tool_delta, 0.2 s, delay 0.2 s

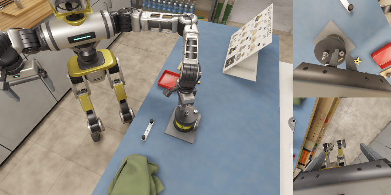R -408 485 397, 0 100 0, -93 0 -36, 110. L 145 671 464, 0 100 0, -16 0 99, 22. Base. Camera 793, -2 79 61, 100 2 0

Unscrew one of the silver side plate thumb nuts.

R500500500 L500499500500500604500 B500500500
